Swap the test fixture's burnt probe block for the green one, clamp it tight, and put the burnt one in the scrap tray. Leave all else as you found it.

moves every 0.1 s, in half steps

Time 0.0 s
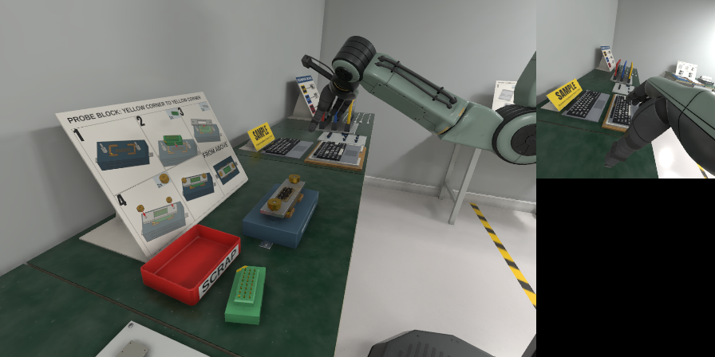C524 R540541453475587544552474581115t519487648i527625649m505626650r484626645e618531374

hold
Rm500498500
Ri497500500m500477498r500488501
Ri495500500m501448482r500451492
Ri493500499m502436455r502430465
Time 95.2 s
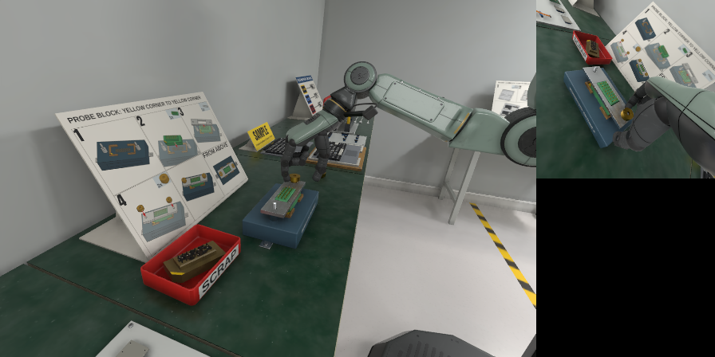C524 R523570408500600499401500490035t520522649i519599650m508552590r487548580e624532373

Ri497493500
R506498500i499490500
Ri500488500
Ri501486499
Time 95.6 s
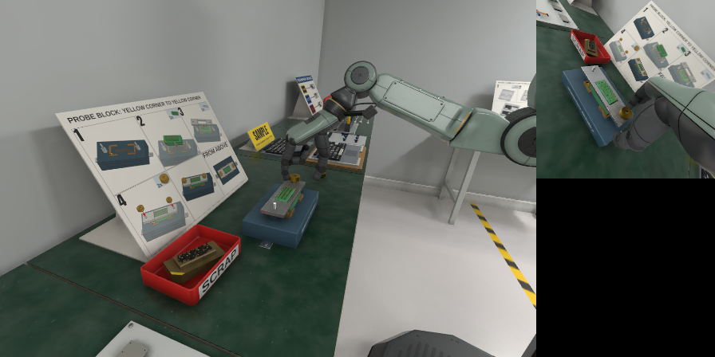C524 R523569408500600500400500491035t520521648i518599650m508552590r487548580e624532373

Ri501485499
R506500500i501484499
Ri502483499
Ri502482498
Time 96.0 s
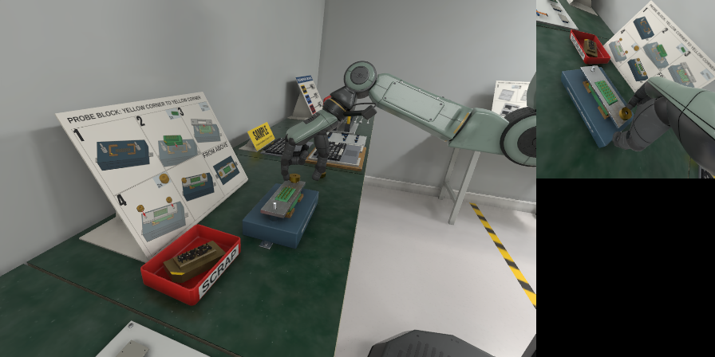C524 R522569408500600500400500491034t520521648i518598650m508552590r487548580e624532373

Ri502481498
Ri502480498
Ri503479498
Ri503478497
Ri503477497
R511500505i503477497
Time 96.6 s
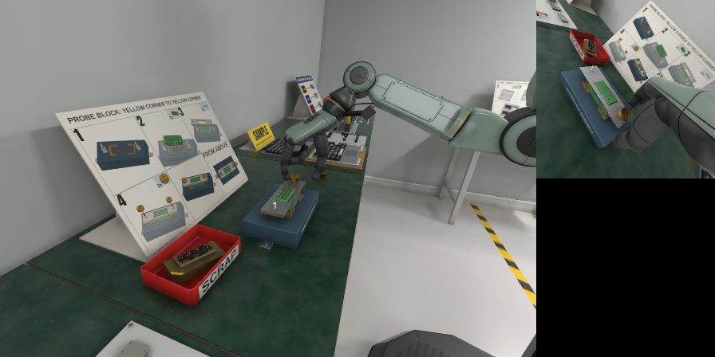C524 R522569408500600500400500491033t520522649i518596650m508552589r487548580e624532373

R515500519i504476496
R521500529
R528500525i504475496
R532500512
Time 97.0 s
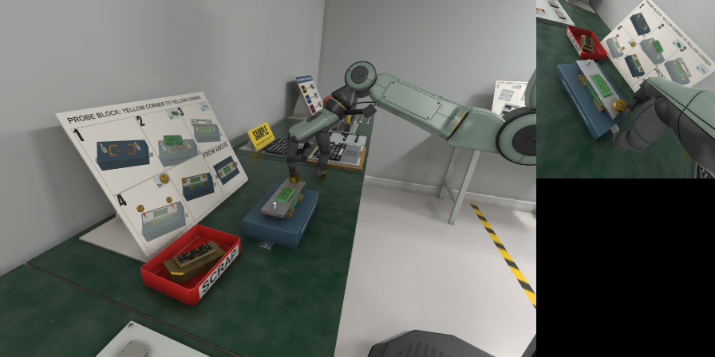C524 R526569414500600500400500491023t520522649i521576647m508552589r487548580e624532374

R530500496
R525500486i499509502
R517502478i498517503
R510500472i498517503
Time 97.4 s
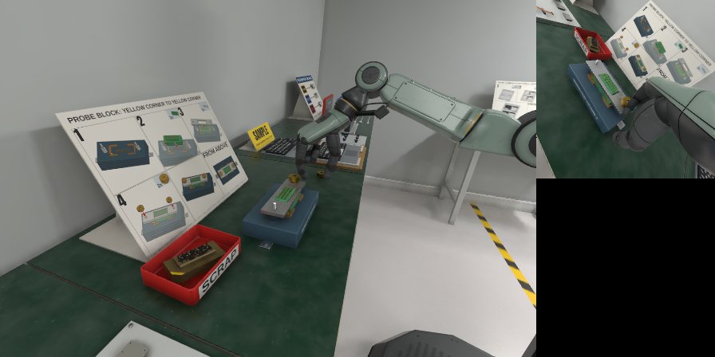C524 R530569410500600500400500491027t520522649i521582649m508552590r487548580e628532371

R503500468i498510501
R495500467i499508501
R483502472i499508501
R475502484i499508501
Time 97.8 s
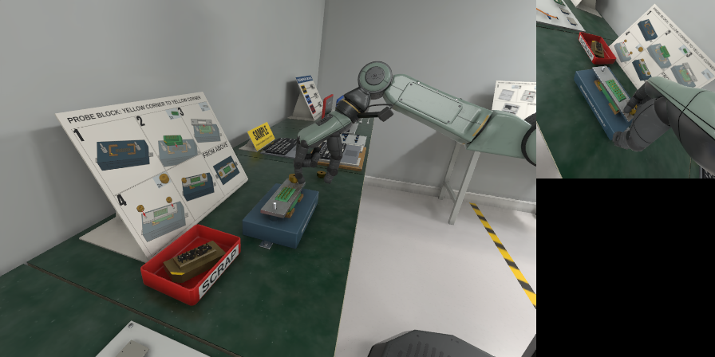C524 R529569404500600500400500491030t520522648i520590650m508552590r487548580e631532369

R473500500
R475500515
R479500527i498505500
R486498540
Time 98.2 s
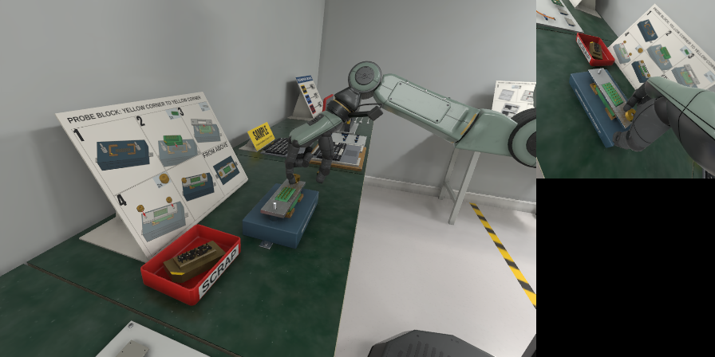C524 R524569405500600499401500489034t520521648i522597651m508552590r487548580e626532372

R496500549
R508502544i497494499
R522500532i499491499
R527498514i500490499
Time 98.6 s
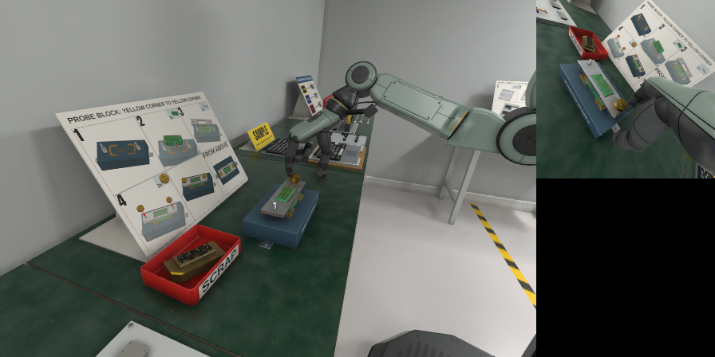C524 R526569414500600499400500491033t520521648i518595650m508552590r487548580e624532374

R526500497i500493500
R521502485i500494500
R517500478
R512502466
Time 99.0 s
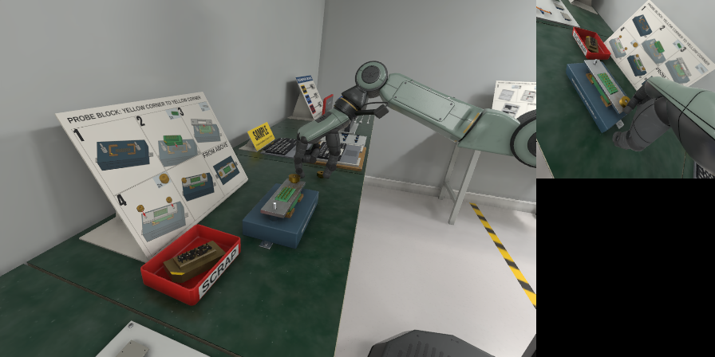C524 R531569411500600500400500492029t520522649i519587650m508552589r487548580e628532371

R503502461
R492502464i499502500
R483502474i499504500
R477502487i500504500
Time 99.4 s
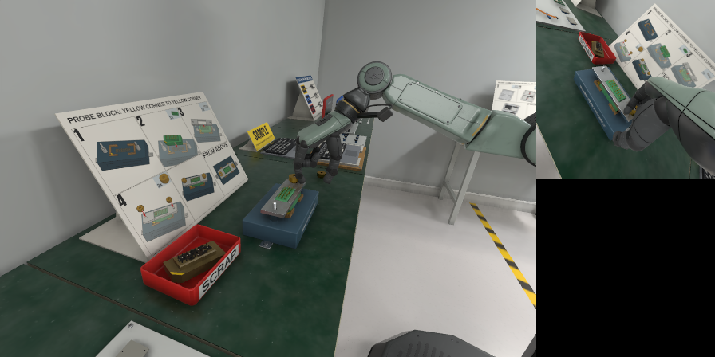C524 R529569404500600500400500491028t520522649i520586649m508552589r487548580e630532369

R475500501
R475500514i499506501
R478500527i498508501
R482498532i497509501
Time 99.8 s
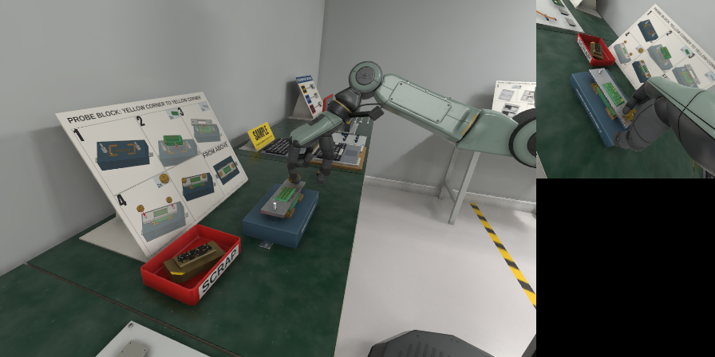C524 R525569404501600499401500489027t520522649i523584649m508552590r487548580e626532372

R489498530i496512501
R491500529i494513501
R496500526i494506500
Ri496497500
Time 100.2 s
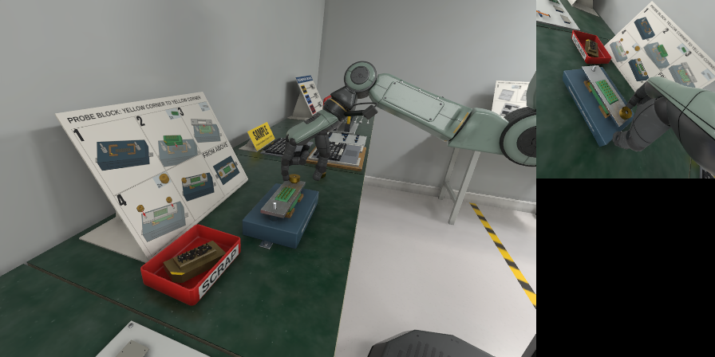C524 R523569409500600499400500490036t520522648i518601650m508552590r487548580e624532373

R504500501i498493500
R503500497i500491499
R503500503i500489499
R506502516i500487499
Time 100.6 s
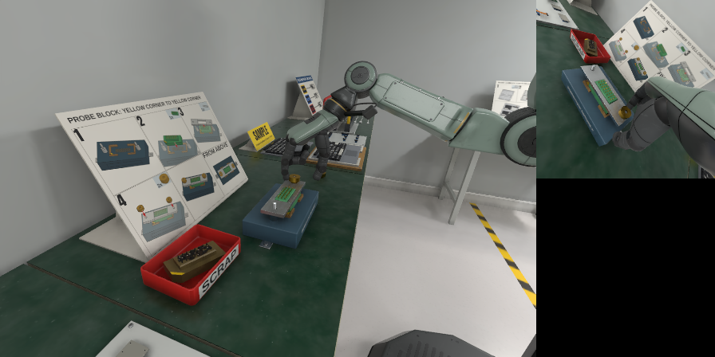C524 R523569409500600500400500491036t520521648i518600650m508552590r487548580e624532373

R509500526i501486499
R519500527i501485499
R526500518i501485499
R529500502
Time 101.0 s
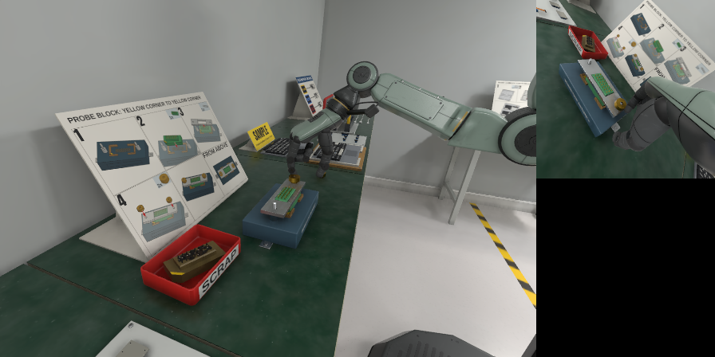C524 R527569414500600500400500491029t520521649i519588650m508552589r487548580e624532374

R528500490i501492499
R521500479i500499500
R513500470i500505500
R503502468i500507501
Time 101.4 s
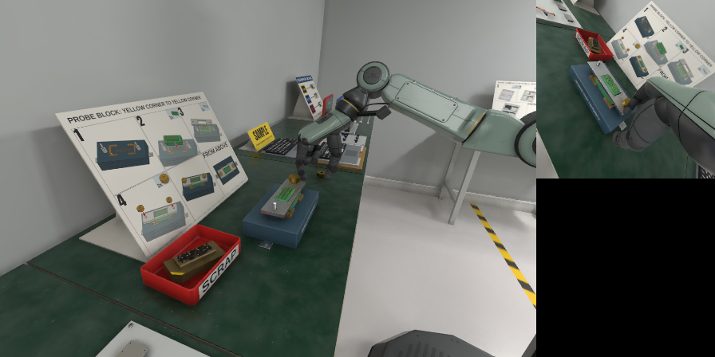C524 R531569409500600500400500491027t520522649i520584649m508552589r487548580e629532370

R495500469i500507501
R485500473i499508501
R478502481i499508501
R474502496
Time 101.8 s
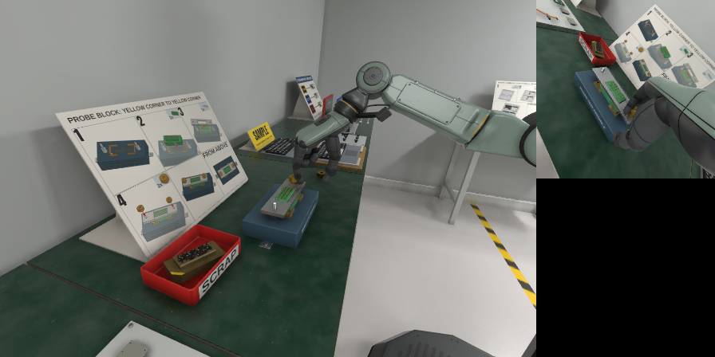C524 R528569403500600500400500491029t520522649i520588650m508552590r487548580e630532370

R473500513i499508500
R478500527i498507500
R483500537
R493500546i497505500
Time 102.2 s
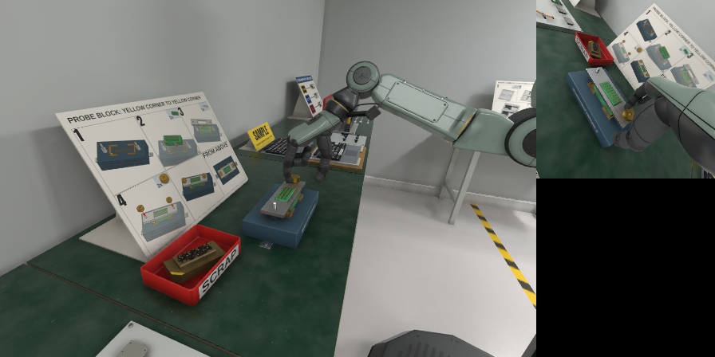C524 R523569407500600499401500489035t520522648i521600651m508552590r487548580e625532372

R505500547i497497499
R518500539i497491499
R525500520i499490499
R525500501i500492500
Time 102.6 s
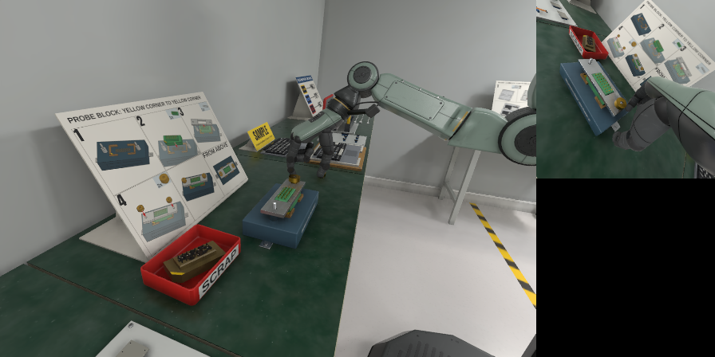C524 R527569414500600499400500491032t520521648i519594649m508552590r487548580e625532374

R521500492i500493500
R515500492
R511500493
R511498499
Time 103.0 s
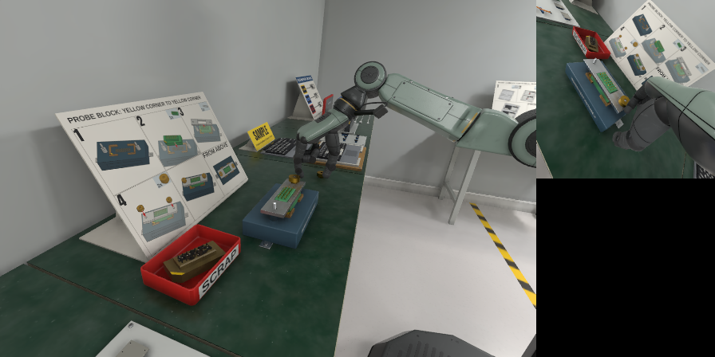C524 R530569412500600500400500491030t520522649i519589650m508552589r487548580e628532372

R510490507i500500501
R499482512i500501500
R481478509
R462486493i500501500
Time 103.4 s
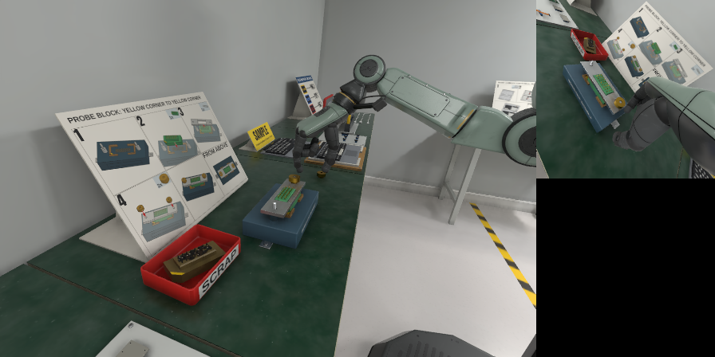C524 R528566414500600500400500491030t520522649i519590650m508552589r487548580e626532373

R450496477500496500500
R445502469500484500500
R450502473500466500500
R472502483500446500500
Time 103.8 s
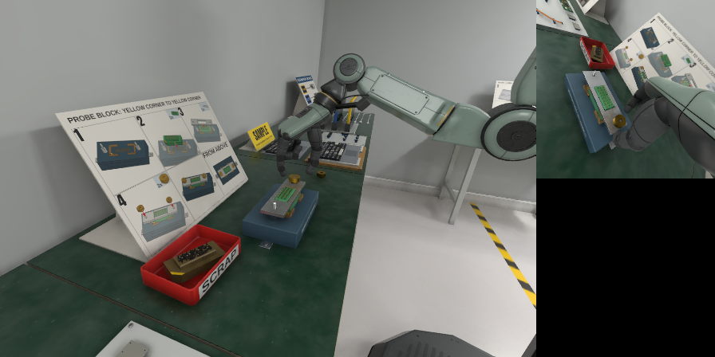C524 R518566408501600500404501472031t520522649i519591650m508552590r487548580e617531377

R491500495499430502500
R499498502498424501500
R501498502498426499500
R502498501498454499500
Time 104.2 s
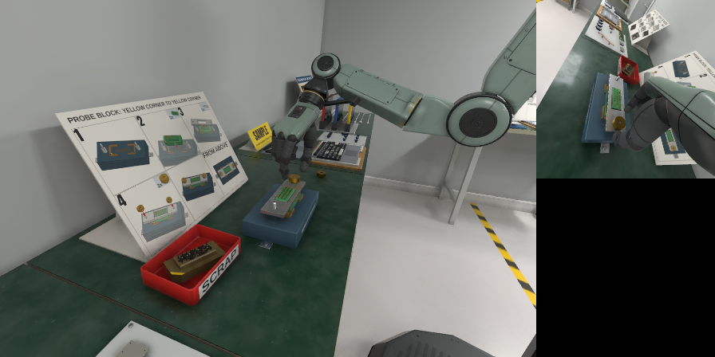C524 R517566408500600500431500428031t520522649i519591650m508552589r487548580e605527386

R502500501498484499500
R502500501
R502498501500500500500
R502500501t500501500i500497500
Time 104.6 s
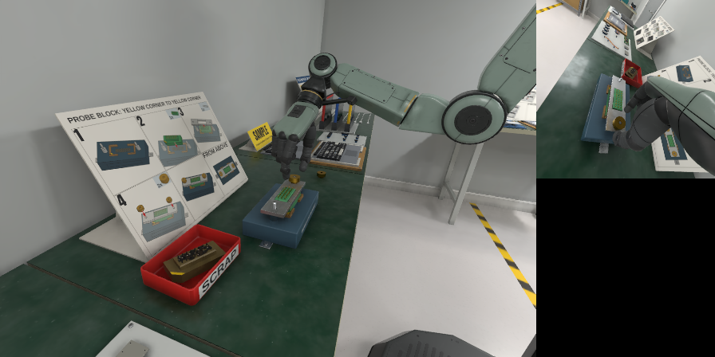C524 R517566408500600500433500426031t520522649i519591650m508552589r487548580e603526388

R501508498t500505500i500494500
R501514498i500494500
R502514499t500504500i501494500
R502512499502500501500t500504500i501494500
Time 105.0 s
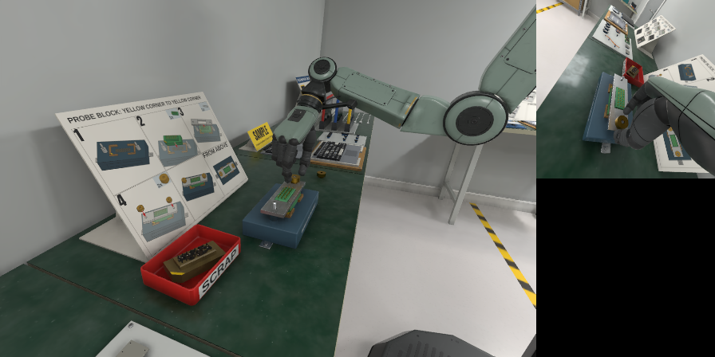C524 R518568408500600500433500426023t520526649i520584650m508552589r487548580e604527387

R501510498i501494500
R500508500t499504500i500494500
R500504500t499504500i500494500
R500502500t500504500i500499500
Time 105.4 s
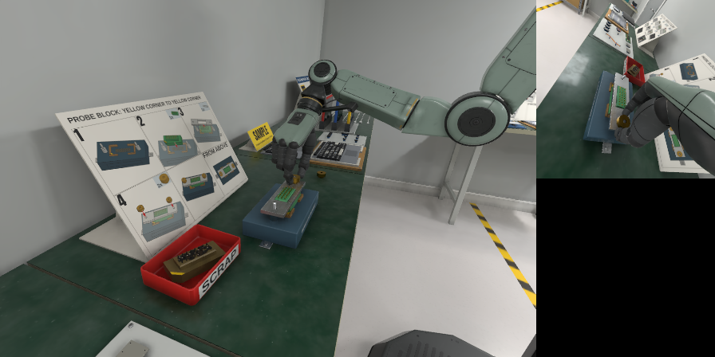C524 R517570407500600500433500426015t519531649i520579651m508552589r487548580e605527387

Rt500504500
Rt500504500
Rt500505500
Rt501504499i501492498
Rt501512496i502483495m500500497r500501497
Rt502521493i504475492m500500496r500500496
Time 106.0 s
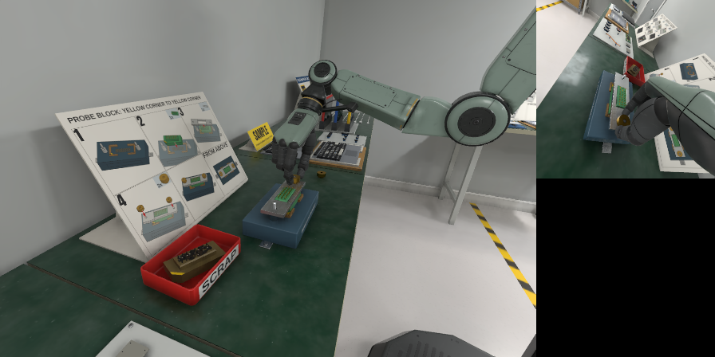C524 R517570407500600500433500426011t520535648i521578650m508553589r487548579e605527387

R500500500500504500500t502524492i504474491
R502498501500528500500t502524492i504474491m500500496r500500497
R501498502500554500500t502525492m500500496r500500497
R502498501499566502500t503526491i504473490m500500496r500500497
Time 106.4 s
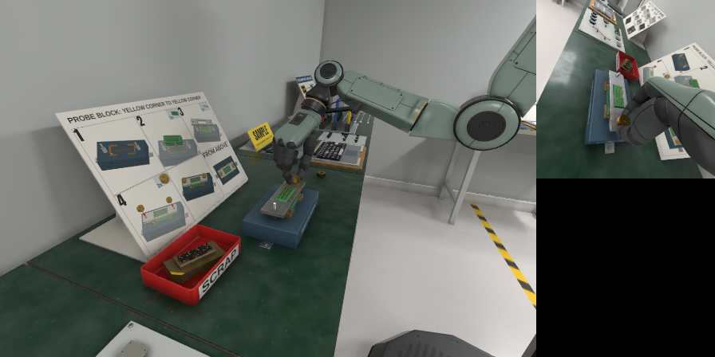C524 R517570407501600500419501441010t517536648i521577650m508553584r487549574e609529383

R502498501501564502500t506525492m500500496r500501497
R501498502502548501500m500500496r500501497
R499498504500532500500t510525492r500501497
R501498502500526500500m500500497r500501497
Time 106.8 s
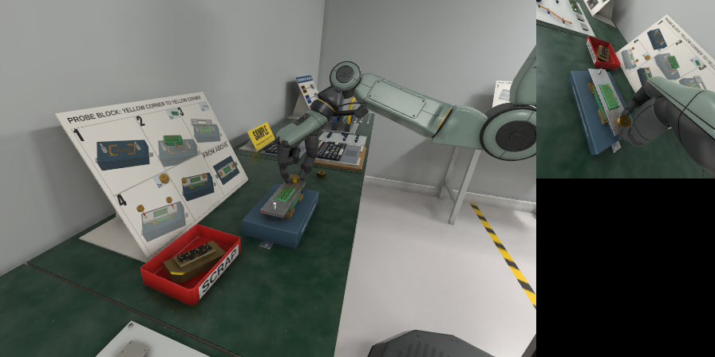C524 R517570407500600500404500474009t514536648i521576650m508553579r487550570e617531377

R501498502502524501500
R501498502502524501500t511526492m500501498r500501498
R503498503502524501500
R500500500500492500500
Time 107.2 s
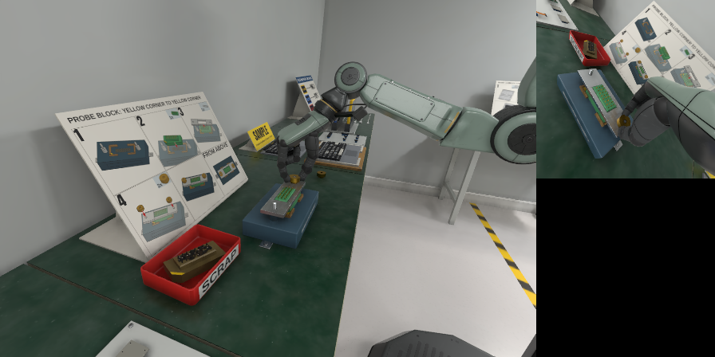C524 R517570407500600500400500491009t514536648i521576650m508554576r487551568e621532375

Rt512526491m500500499r500501500
hold
hold
hold
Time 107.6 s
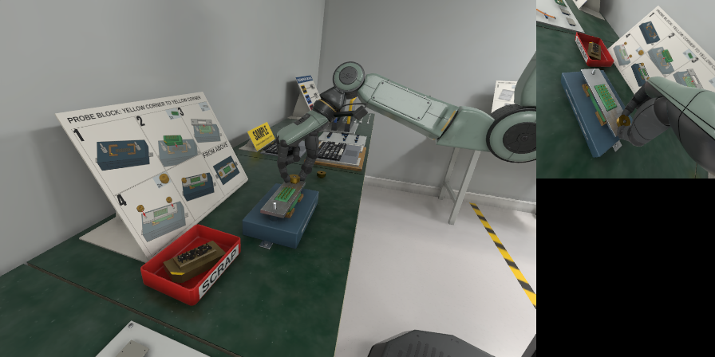C524 R517570407500600500401500483010t516536648i521576650m508554576r487552568e619531376

R502500499500528500500
R502500501500556500500t511526491i504475491
R502498501500566500500
R502498499500564500500t514526491
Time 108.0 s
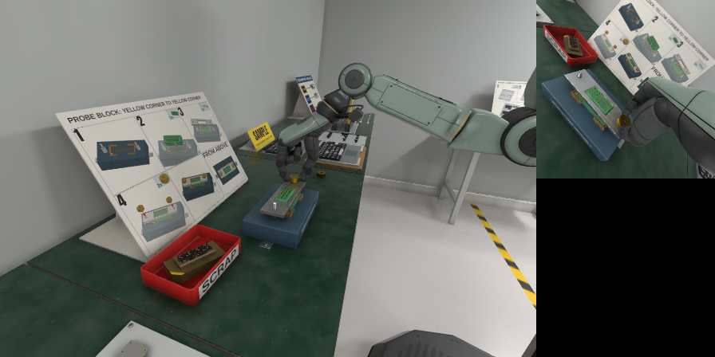C524 R517570407500600499401500515010t514536648i521576650m508554576r487552568e623532372

R502500501502562501500
R501500502502564501500
R504500501500564500500t516527491
R504500501501564498500
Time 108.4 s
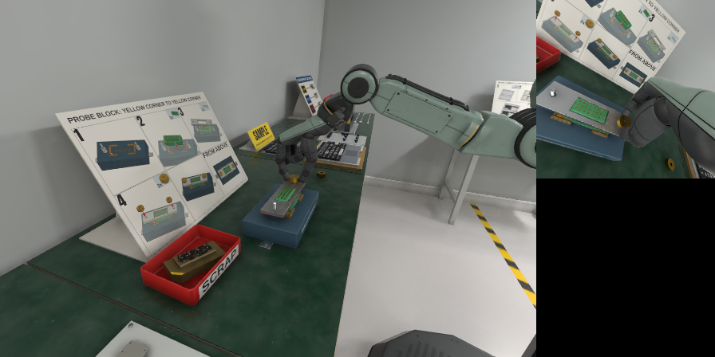C524 R517570407499600499417500557010t511536647i521576650m508554576r487552568e625532370

R504500501502566499500t520527491
R507500504502556499500t513526491
R512500508501540498500t497519493i505475490
R517500505501530496500t491507497i504477491
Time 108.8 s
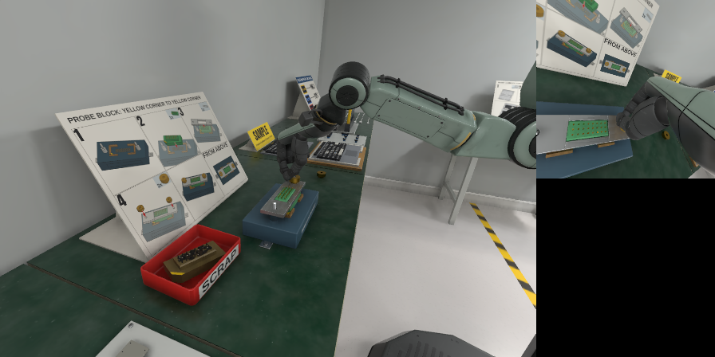C524 R515570407499600500445500583000t531558641i523570649m508554575r487552568e620532370

R518498501501528496500t491504499i503477491
R518500501501526498500
R520500504501526496500t492505499i503477491
R524502505499532496500t494506498i505476490
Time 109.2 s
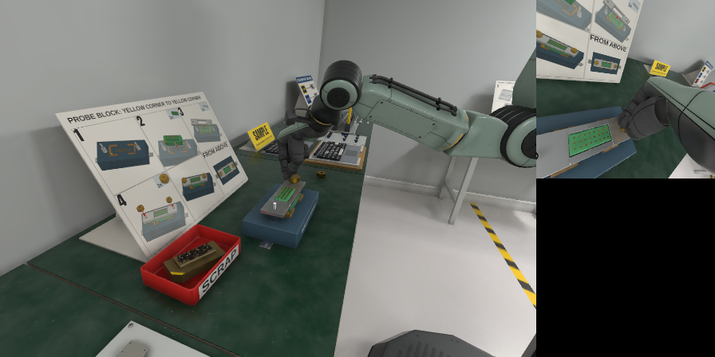C524 R514570407499600500461499592000t529558641i522569649m508554575r487552568e615531370

R524502503499538496500t494506498i505476490
R521502500501530498500i500476490
Rt487508498i489479491
Rt483486507i485504501m500499514r500497512
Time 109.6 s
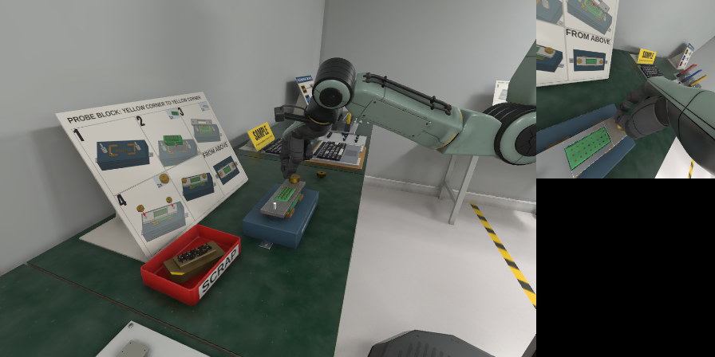C524 R516569407498600500479499598000t533557642i529568650m508554575r487552568e611530370

Rt486489506i492498500
Rt491484506i499502500r500497508
Rt488477505i499503499r500500503
R520510497t483470505i498507499
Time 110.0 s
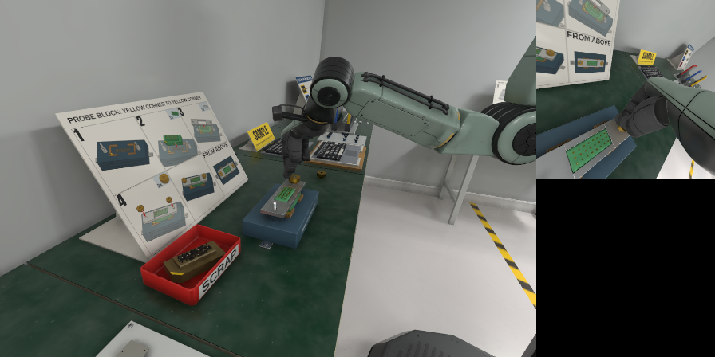C524 R515568408498600500479499598000t533555644i522573651m508553589r487548579e611530370

R516508496t480463504i497511498
R516508494t477456503i498513499
R515494498499498496500t480460499i499510500
R505466506500494500500t499492500
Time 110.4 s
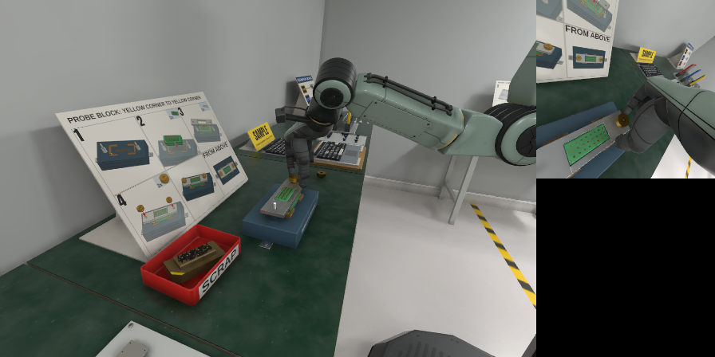C524 R518568407500600500479500598038t510512648i519587649m508553589r487549580e612530370

R505458518500488500500t508509501
R516462530501484498500t509516501
R529474548500482500500t505510500
R540488568500478500500t502505500
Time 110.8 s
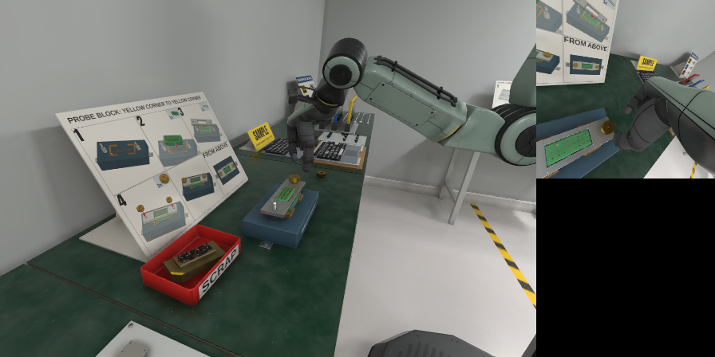C524 R521560414500600500468500595029t518522649i520588650m508553589r487549580e615531371

R546504578500474500500
R548516583500474500500
R548524583500472500500
R547530581502472501500
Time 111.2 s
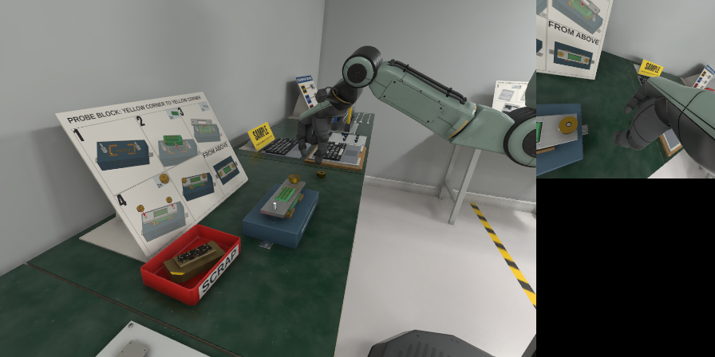C524 R532563432501600499449501586027t519524649i520588650m508553589r487549580e624532372

R547538581502472501500
R546542578502474501500
R542546571502476501500
R534548560502476501500
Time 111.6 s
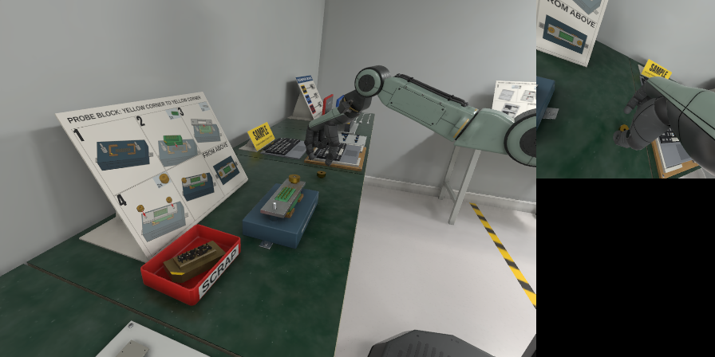C524 R542572448501600500432501574027t519524649i520588650m508553589r487549580e627532373

R526544545502480501500
R516538530502486501500
R508524515
R503510505500498500500
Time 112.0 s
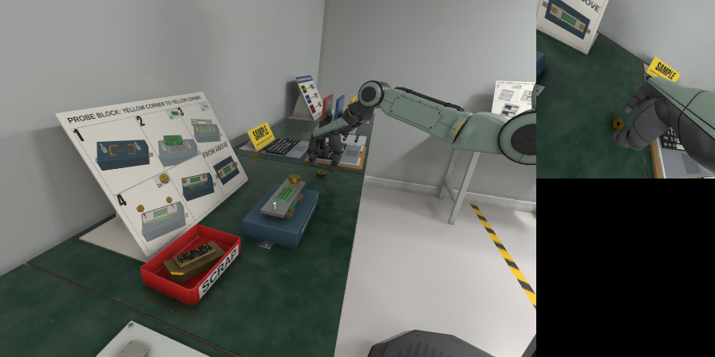C524 R546580456500600500425500566027t519524649i520588650m508553589r487549580e627532374

hold
hold
R500510500
R500520500t500504500i500496500
